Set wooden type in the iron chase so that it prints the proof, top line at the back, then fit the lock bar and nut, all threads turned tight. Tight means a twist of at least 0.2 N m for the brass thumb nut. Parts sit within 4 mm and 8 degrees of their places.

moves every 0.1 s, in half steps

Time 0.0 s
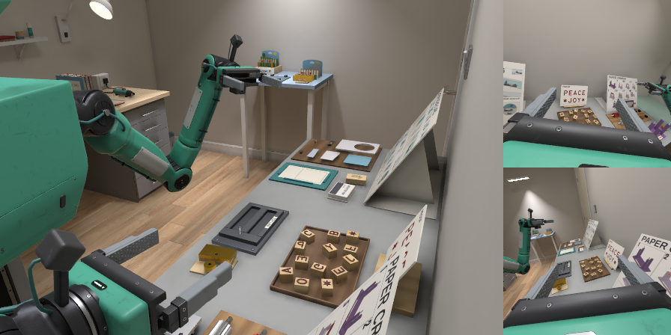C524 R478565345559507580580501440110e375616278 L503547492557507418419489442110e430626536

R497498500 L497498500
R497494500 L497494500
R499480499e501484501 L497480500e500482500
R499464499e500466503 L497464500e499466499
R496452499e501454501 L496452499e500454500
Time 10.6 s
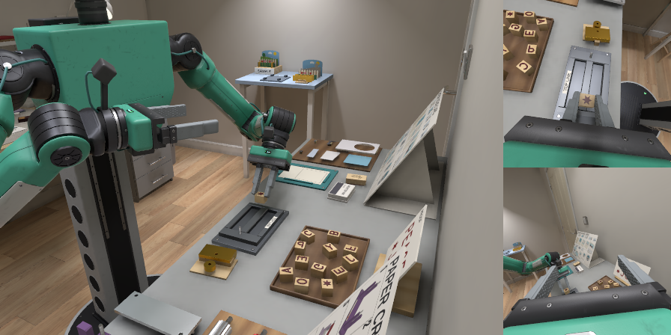C524 R475542409583507555555501417110e355594381 L498619480471577443411500546027e496607598

L474508514500502500500
L489502506
hold
hold
L499504501
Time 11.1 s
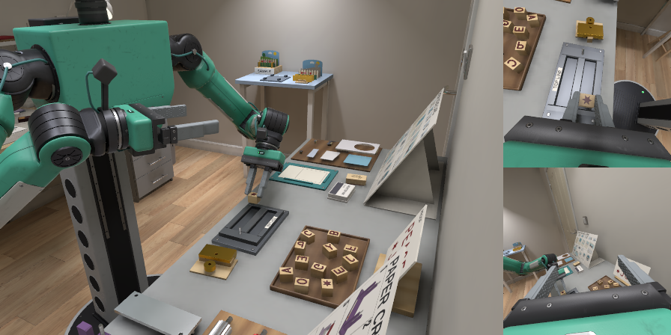C524 R475542409583507555555501417110e355594381 L495620482471577444411500546027e495606600

L499512501
L499520501
L499526501
L500528500
L499524501e486510498
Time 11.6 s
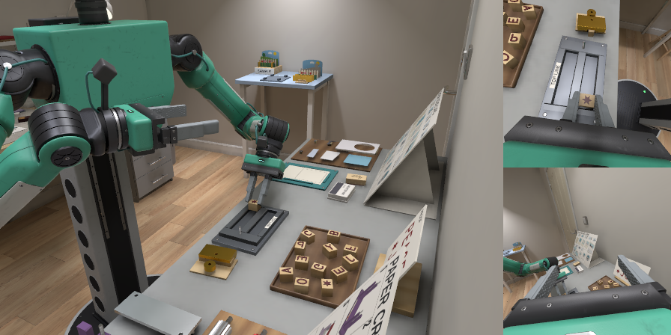C524 R475542409583507555555501417110e355594381 L495627482470577444411500546027e493607601

L499516501
L500510503
L502502504
L500500506
hold
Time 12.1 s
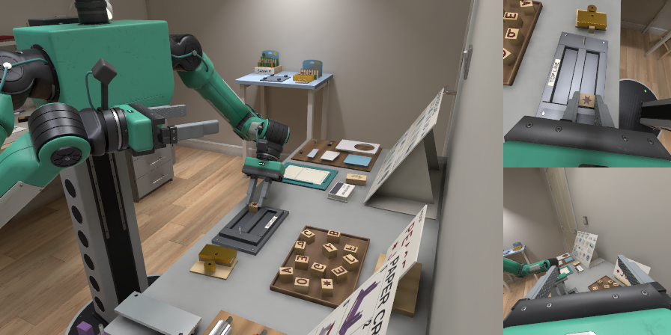C524 R475542409583507555555501417110e355594381 L495629483470577443411500546027e491608602

L500500503
hold
hold
L499500501500500500511
hold
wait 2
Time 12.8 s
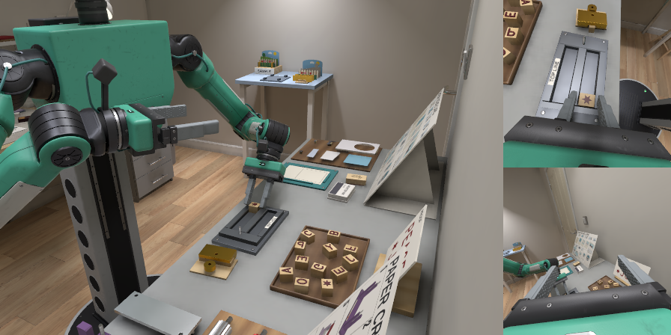C524 R475542409583507555555501417110e355594381 L496629483470577444411500546038e491608602

L500484500
L500462500501498499500
L509450490501486499500
L527452470500468500500
L543466452499448499500
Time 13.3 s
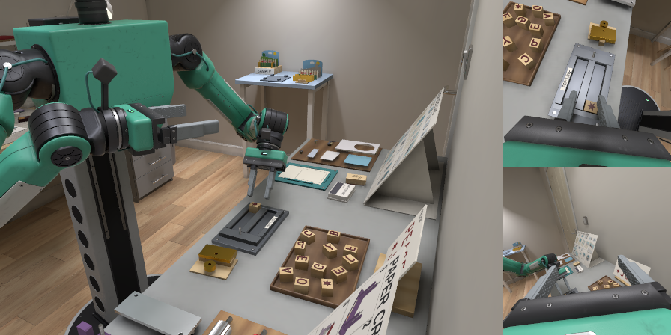C524 R475542409583507555555501417110e355594381 L500619478480577440405500531038e493608598

L551482444499430499500e475550432
L552494442500418500500e459562414
L550498445500412500500e451562399
L542498454499420499500e454552402
L532498467500438497500e466536418
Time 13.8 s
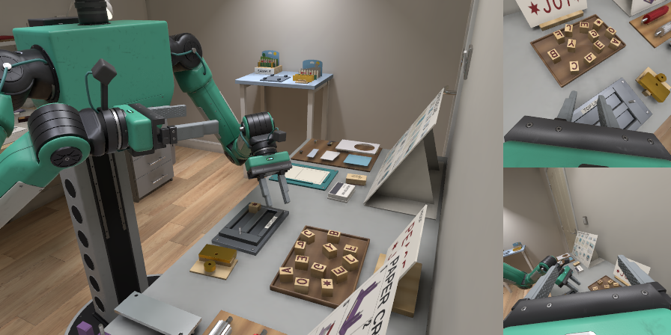C524 R475542409583507555555501417110e355594381 L512618464524577441408499461038e484622577

L523498475501452499500e517502451
L519496476500458500500e614438493
L522498479500458500500e676386505
L526502483500456500500e666372483
L525502485500456500500e621392456
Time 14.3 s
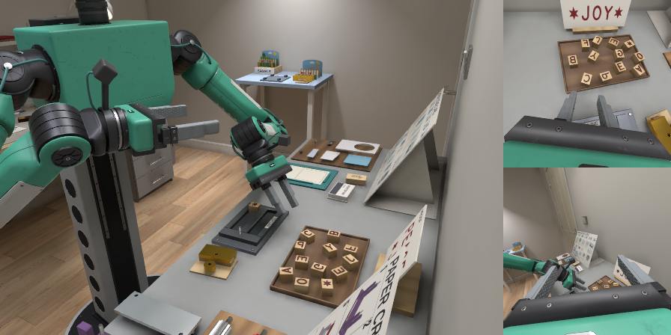C524 R476542409583507555555501417110e355594381 L519618458546577456431500428038e511605569

L522498482500456500500e578422438
L526498475499448501500e549446415
L535498464499430501500e528464385
L543500455501418501500e518462363
L546500449501414501500e512448358
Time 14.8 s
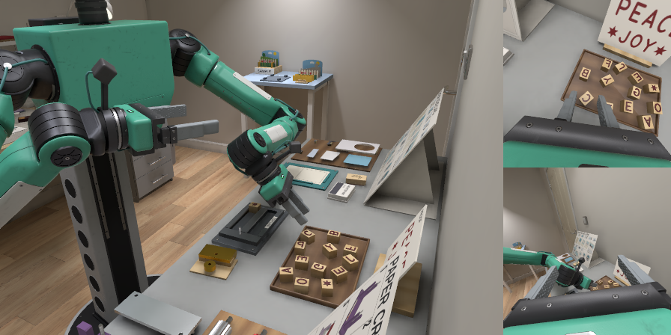C524 R475542409583507555555501417110e355594381 L528619448562578491485501401038e523590544

L547500448500418500500e507438367
L547500448500428500500e501436380
L544502454499444501500e495442401
L536504463499462501500e492454428
L524504476497480500500e493470454
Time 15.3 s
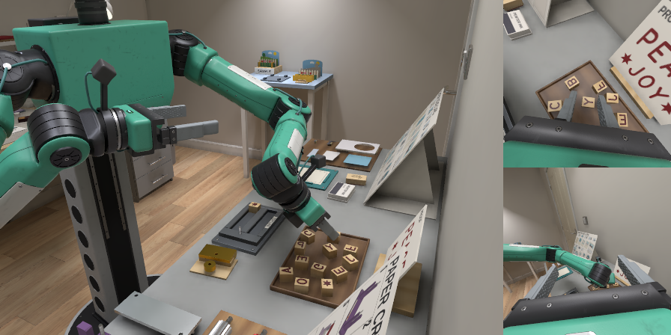C524 R475542409583507555555501417110e355594381 L539620435558578525538501407038e523575515

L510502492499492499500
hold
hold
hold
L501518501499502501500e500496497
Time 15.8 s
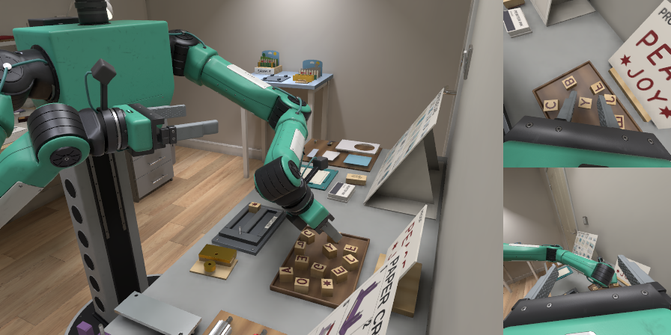C524 R475542409583507555555501417110e355594381 L540620434558577525539500408038e523573513

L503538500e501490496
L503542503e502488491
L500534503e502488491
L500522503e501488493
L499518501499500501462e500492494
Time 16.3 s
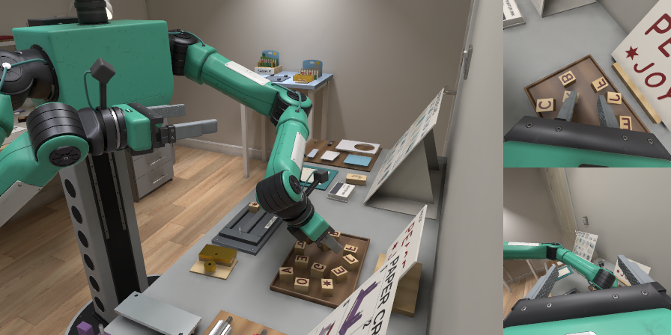C524 R475542409583507555555501417110e355594381 L540628434558577525539500408038e523569511

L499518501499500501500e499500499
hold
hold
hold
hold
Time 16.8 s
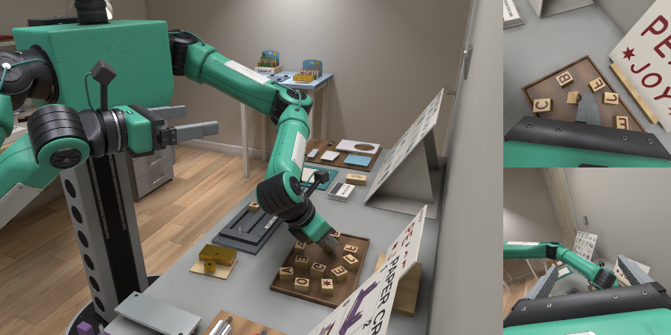C524 R475543408583507555555501417110e355594381 L541627433560576525539500408000e524568510

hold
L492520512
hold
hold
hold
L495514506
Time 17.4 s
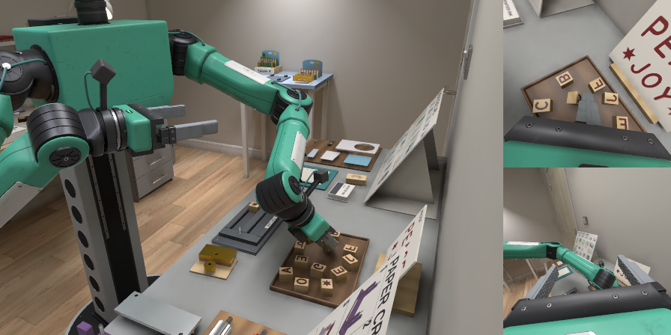C524 R475542409583507555555501417110e355594381 L541627433560576524539499408000e524568511

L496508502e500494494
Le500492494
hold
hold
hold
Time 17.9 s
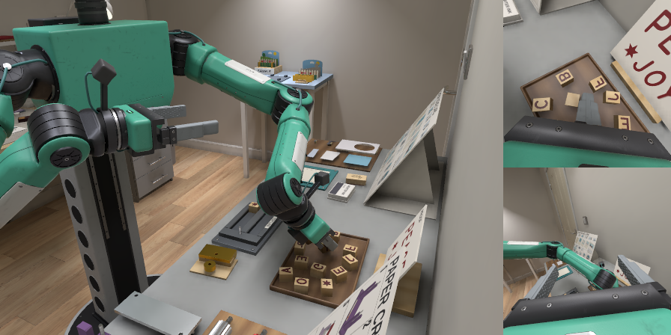C524 R475542409583507555555501417110e355594381 L541629433558578525539500408000e524567510

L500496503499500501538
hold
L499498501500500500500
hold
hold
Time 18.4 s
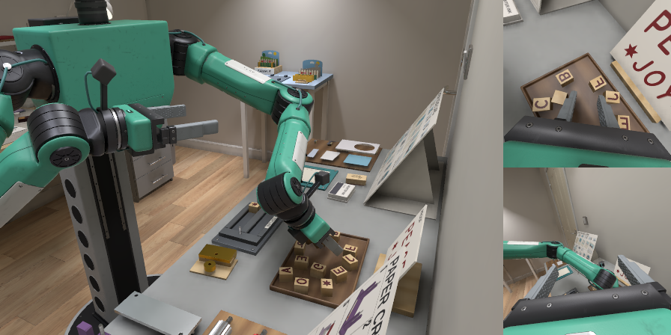C524 R475542409583507555555501417110e355594381 L541628433558578525539500408038e524567510

hold
L499476504499502501500e508478500
L499456504499506504493e519456506
L499458504494522516500e530458530
L497474506490538532500
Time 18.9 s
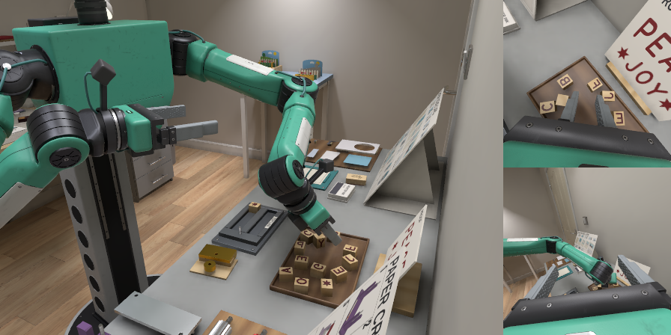C524 R475542409583507555555501417110e355594381 L540622433554583516528501404031e528560513

L496482510491554546500
L492486512493566556500
L489490512499570558500
L489492512506570559500
L489494512516570557500
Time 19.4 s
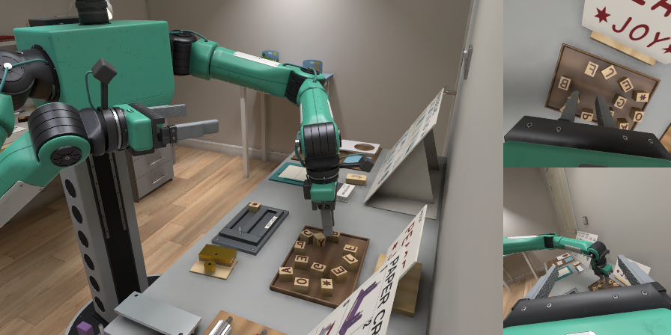C524 R475542409583507555555501417110e355594381 L538619436508600498468501405031e535557530

L489494515523570555500
L488496516530570551500
L488498516535572548500
L485498519542572540500
L485498519544568535500e445470375
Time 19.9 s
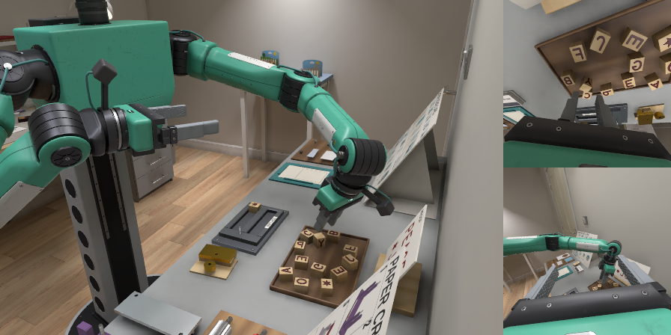C524 R475542409583507555555501417110e355594381 L535619440475589538416500446031e529556513

L487498521542558525500e443464390
L493494520535546515500e447476415
L495496514520528507500e465492449
L499496507
hold
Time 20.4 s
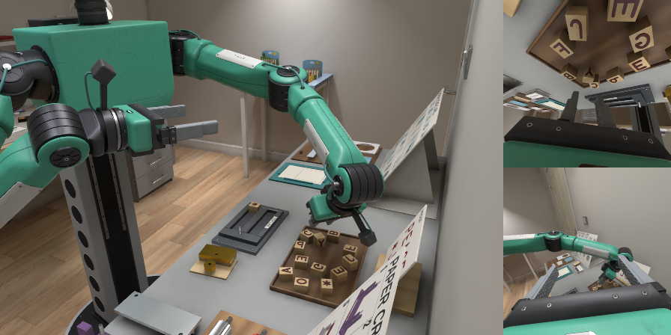C524 R475542409583507555555501417110e355594381 L534618443481576562404500471031e520550496

hold
hold
hold
hold
L497500506
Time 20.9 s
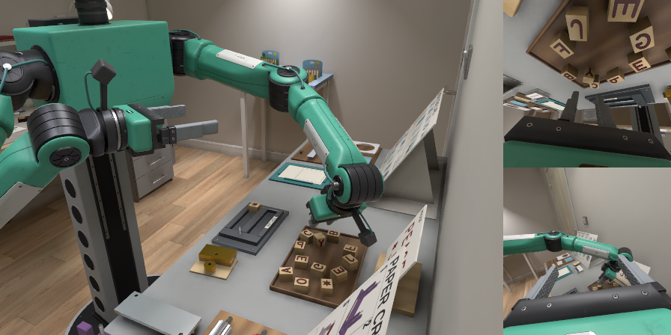C524 R475542409583507555555501417110e355594381 L534618443481576562404500471031e520550496

hold
hold
hold
L499522501500498500500
L500544500500496500500e473520473
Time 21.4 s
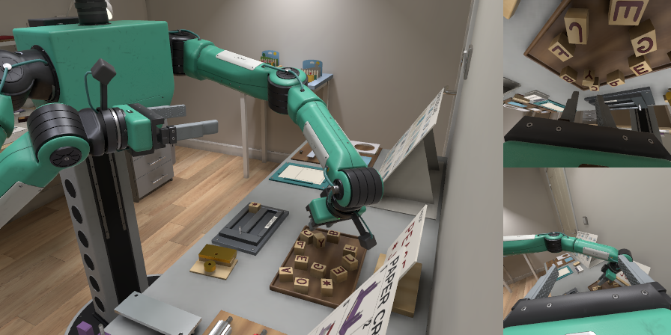C524 R475542409583507555555501417110e355594381 L534622443480576562405500470031e519551496

L500544500
L500528500
L499524504
L499520504
L499512504
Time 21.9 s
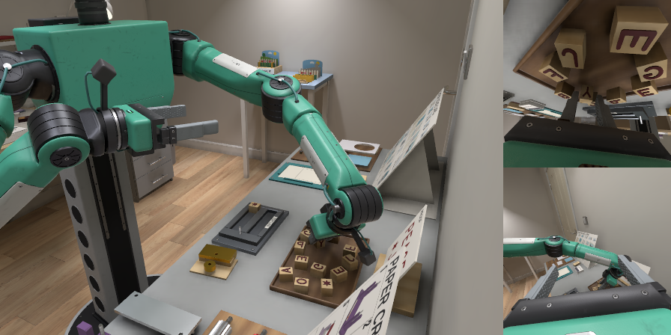C524 R475542409583507555555501417110e355594381 L534630443480576561405500469031e515555492

L499506504
L499502504
L499500504
L499498504499500499469
hold
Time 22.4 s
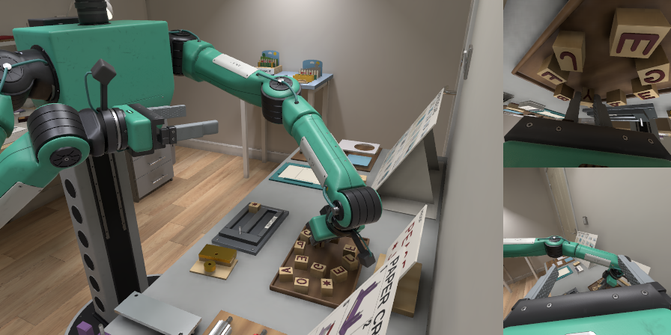C524 R475542409583507555555501417110e355594381 L534631443480577561405500469021e515556492

L499498504500500500500
hold
hold
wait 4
L500498506
hold
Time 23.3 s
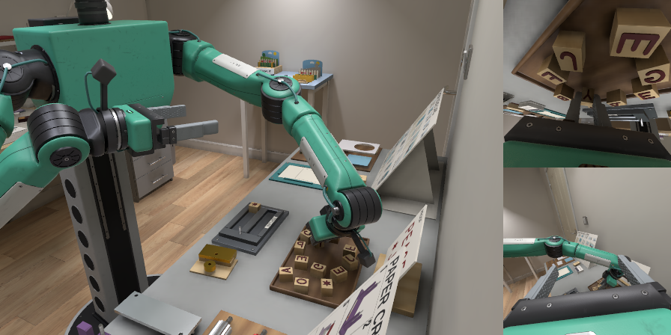C524 R475542409583507555555501417110e355594381 L534631443480576561405500469021e515556492

hold
hold
L497474503
L497452503497500500500
L500446503484504494500
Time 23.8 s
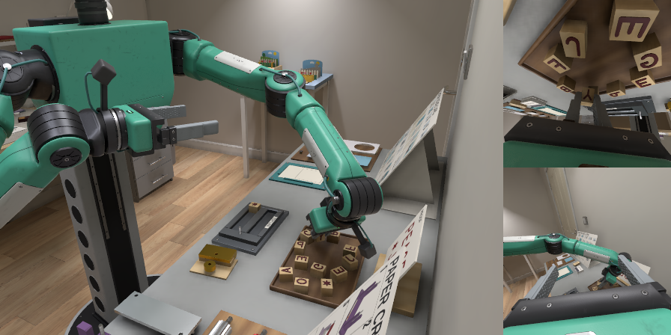C524 R475542409583507555555501417110e355594381 L534625443481578560405500470021e518553494

L502456504468506490500
L503462500448510486500
L504468496434514484500
L507474490424516483500
L510484482418518483500
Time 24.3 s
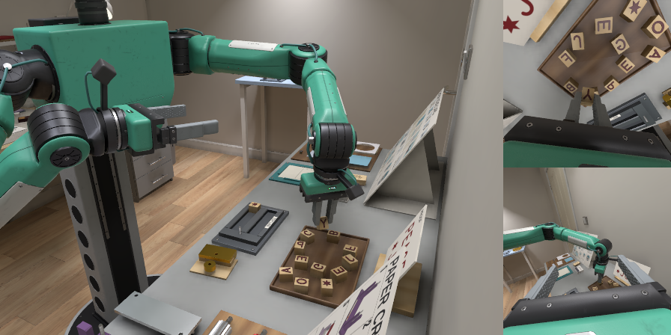C524 R475542409583507555555501417110e355594381 L536617441499599511402501482021e536540523

L512498478414518487500
L509510481413518489500
L506522487413518492500
L503526494415518493500
L501528499426516495500e485566597
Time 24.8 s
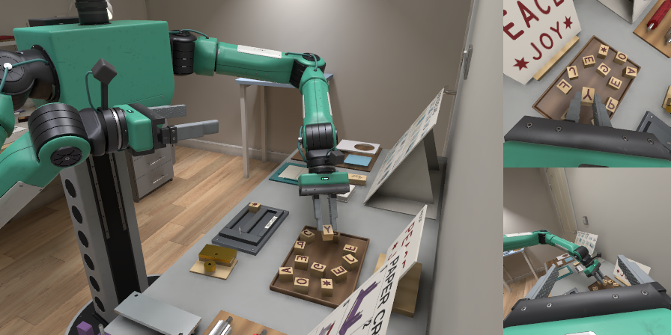C524 R475542409583507555555501417110e355594381 L537621437501579439400500498021e540551558

L499532501442514499500
L497538500466508499500
L499542501486502498500
L499530501
hold
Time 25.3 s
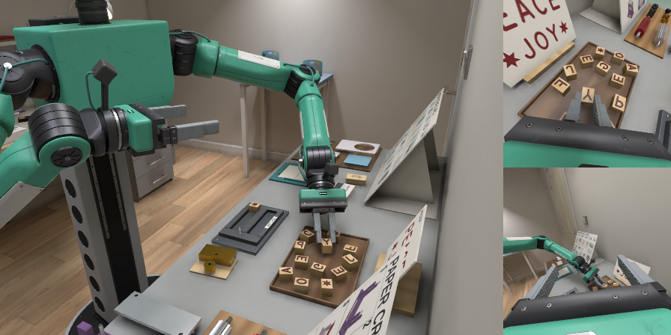C524 R475542409583507555555501417110e355594381 L537630437498564423400500503021e537561567

L499500501
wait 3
L497498500
L497498497
hold
hold
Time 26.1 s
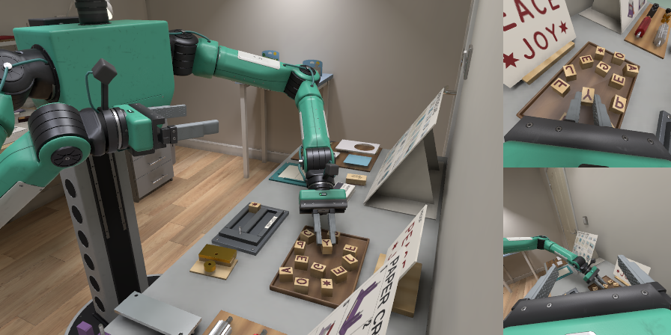C524 R475542409583507555555501417110e355594381 L537630437498564423400500503021e537561566

hold
L499500501
L499504501
L497506503
L497506503
L499506501
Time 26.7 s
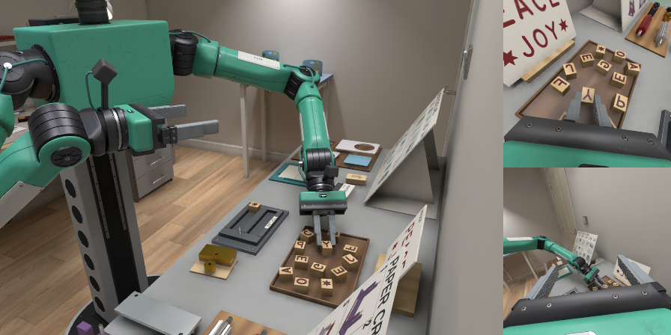C524 R475542409583507555555501417110e355594381 L537631437498564423400500503021e537562566

L499506501
L499498501
hold
hold
hold
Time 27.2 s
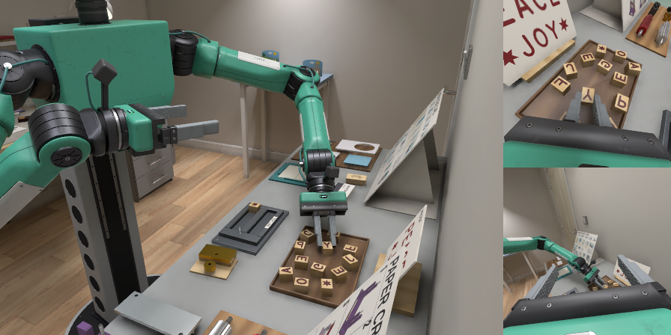C524 R475542409583507555555501417110e355594381 L538631437498564423400500503021e537562566

hold
hold
L496498502500500500510
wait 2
L499498501
hold
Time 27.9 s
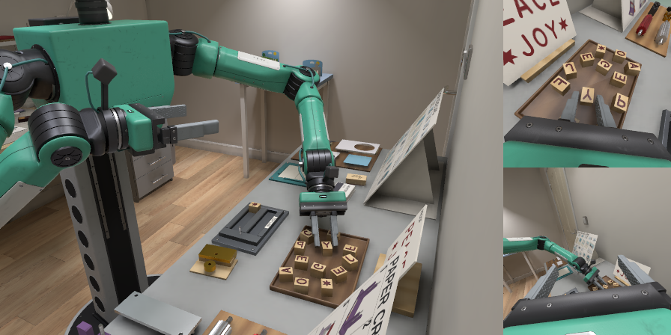C524 R475542409583507555555501417110e355594381 L537631437498564423400500503031e537562566

L499482501500498500500
L499460501501494501500
L496458502504482501500e493516510
L494472500504466501500e482552508
L499482501506450500507
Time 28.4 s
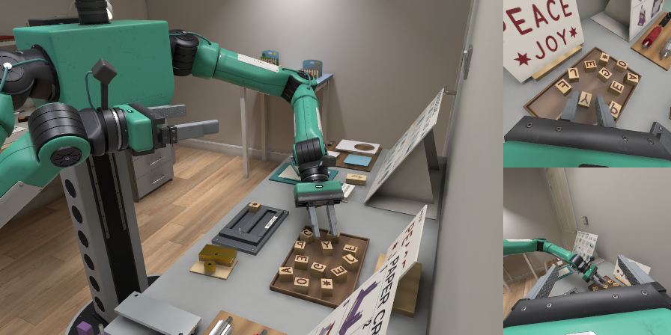C524 R475542409583507555555501417110e355594381 L537624437511567426401499485031e535566569

L503482500509430502500
L503478500509412505500
L503478500509404505500e475560408
L501480501509402505500e477544388
L499484499506402508500e489506372
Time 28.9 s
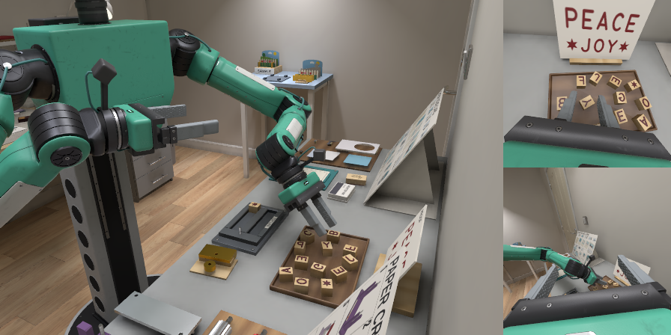C524 R475542409583507555555501417110e355594381 L538620437555574461444499417038e529583553

L497488497505404510500e504462367
L501496496505418510500e508442381
L500508497505436507500e502448408
L499508501503464503500e499468445
L499500501501488501500
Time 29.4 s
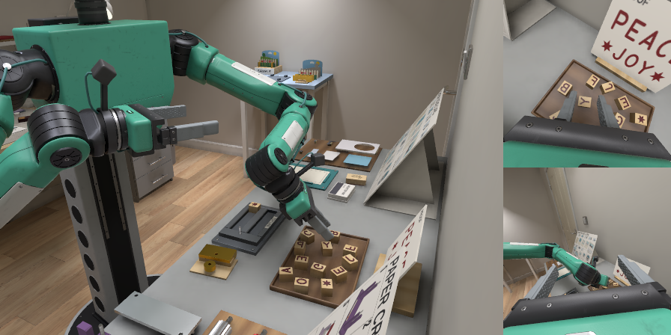C524 R475542409583507555555501417110e355594381 L538620436563577498497500400038e529573527

hold
hold
L503520503500500500500e501496496
L504540504500498500500e502490491
L503542503e502486489
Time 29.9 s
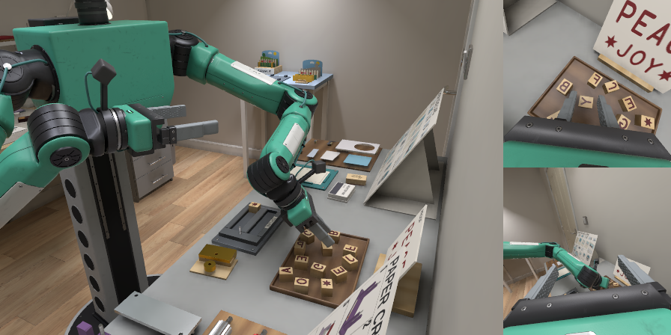C524 R475542409583507555555501417110e355594381 L539626436563578499498500400038e529571526

L501532501e502484489
L499522501e501490493
L499512501
hold
hold
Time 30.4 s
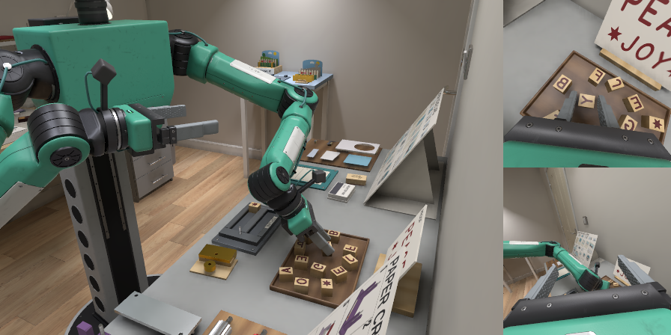C524 R475542409583507555555501417110e355594381 L539630436563578499498500400038e530569525

L500498503500500500462
hold
hold
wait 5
L499498504
hold
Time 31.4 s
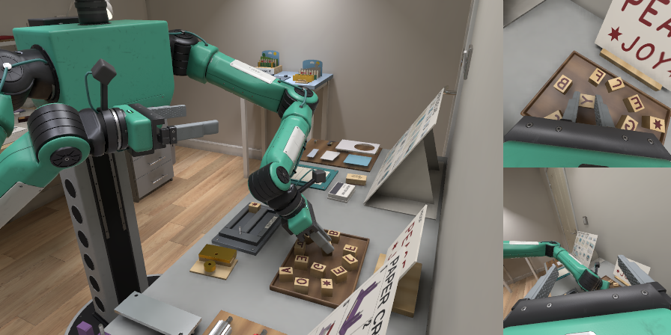C524 R475542409583507555555501417110e355594381 L539630436563578499498500400027e530569525

L500498503
hold
hold
L499474501
L496450504500504500500
L485438514500518500500
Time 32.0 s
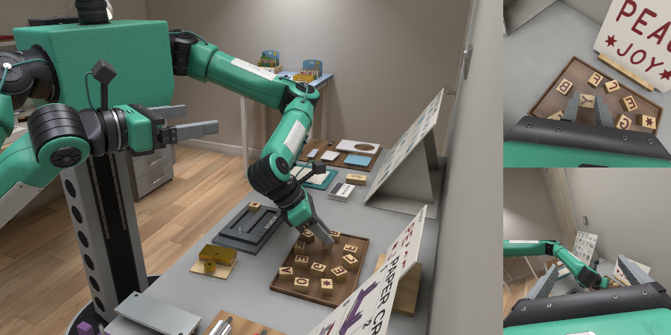C524 R475542409583507555555501417110e355594381 L538624437563578497495500400027e531567526

L470440527500534500500
L453458544500556500500
L440482554500572500500
L438496557500582500500e523470618
L439498553499588501500e515464621
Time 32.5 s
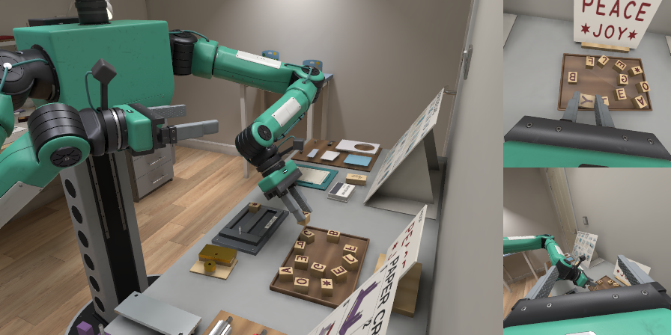C524 R475542409583507555555501417110e355594381 L525616449550577462439500421027e538559549

L439500550500590503500e508462623
L440500548501590501500e500460613
L440500548500590500500e495454604
L439500550499588501500e493446588
L439500553500586503500e493438564
